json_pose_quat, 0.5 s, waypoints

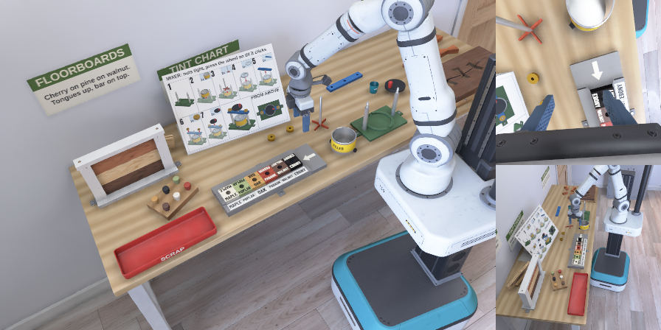R 320 -331 152, -1 0 -100, 3 100 0, 72. Base. Camera 751 659 1119, -15 -66 -73, -94 33 -10
{"arm": {"position": [0.320, -0.331, 0.152], "rotation": [0.003, -0.017, -1.000, 0.000], "gripper": 0.072}, "base": [0.000, 0.000, 0.000]}

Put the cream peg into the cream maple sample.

{"arm": {"position": [0.321, -0.331, 0.152]}, "base": [0.051, 0.003, 0.062]}
